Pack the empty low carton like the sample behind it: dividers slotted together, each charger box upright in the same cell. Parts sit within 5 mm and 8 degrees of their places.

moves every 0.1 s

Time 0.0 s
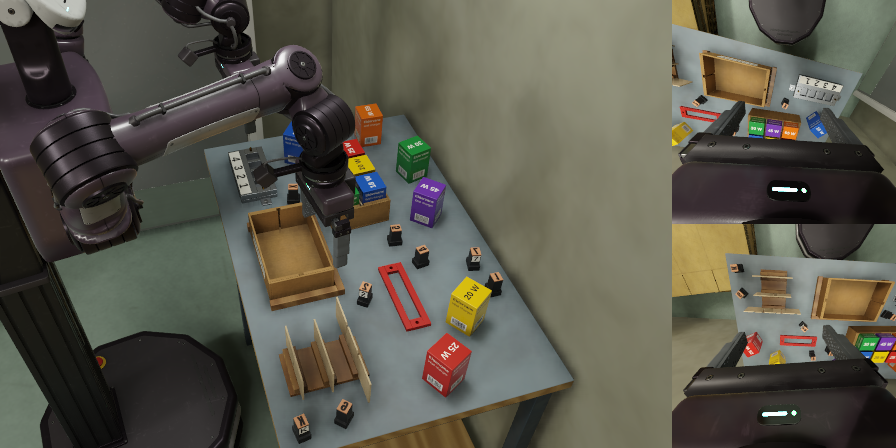C545 R501684431500600500458500591110e433615395 L459688520500600500458500591110e384605554

R498499501 L498499501
R498498501 L499498500
R499494500e502495501 L499495500e502496499
R499490500e502490501 L498491501e502491500
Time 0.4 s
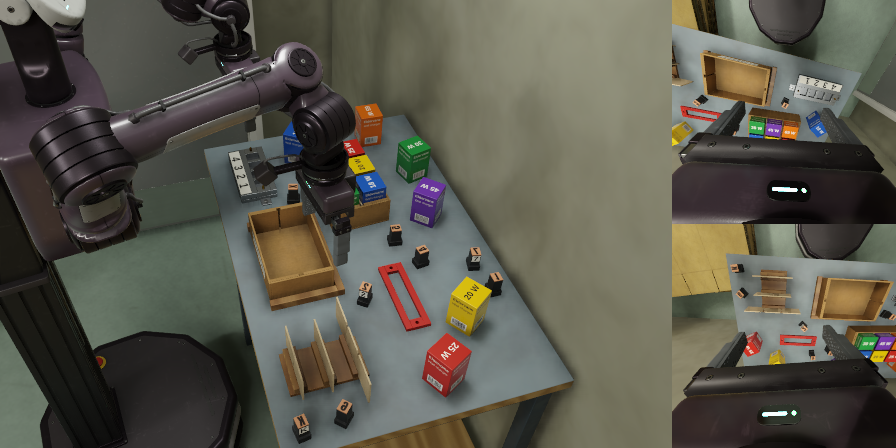C545 R501683431500600500458500591110e433614395 L459687519500600500458500591110e384604554

R498486500e502486500 L498486501e502486500
R498482501e502482500 L498482500e502482500
R498478501e502479501 L498478500e502479499
R498475500e501477503 L499476501e501479498
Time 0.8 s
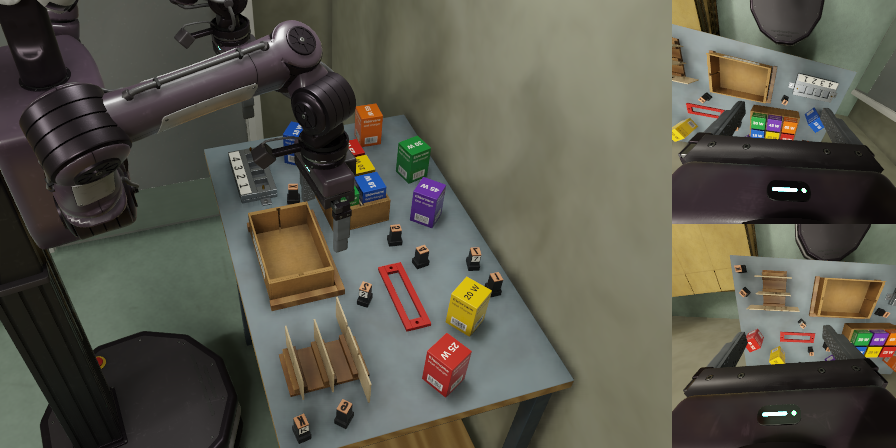C545 R501674431500600500458500591110e433606395 L458678519500600500458500591110e384596554

R499472500e500477505 L499474501e499479497
R499476501e501479503 L498476500e500480498
R498479501e502480501 L498479500e502481499
R498481501e502481500 L499482501e503481500
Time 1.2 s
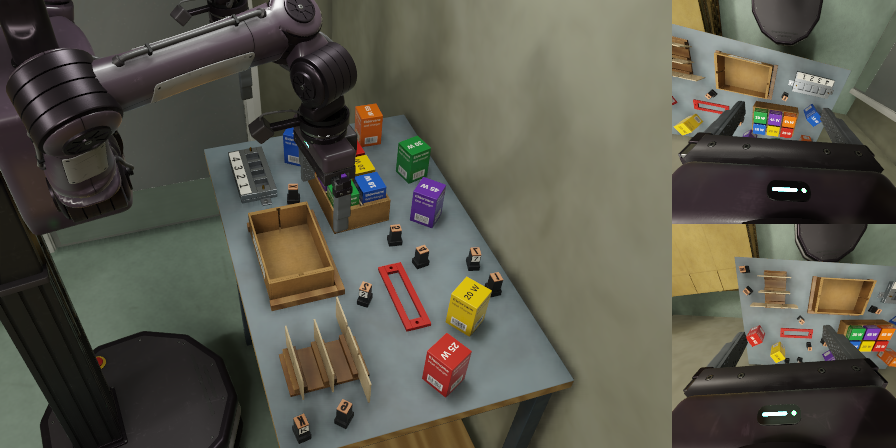C545 R501664431500600500458500591110e433597396 L459668519500600500458500591110e383587554

R499481501e502480501 L499481501e502481500
R499479500e502479502 L498479501e501480499
R498479500e502480501 L498479500e501480499
R498480501e502481500 L498481500e502481500
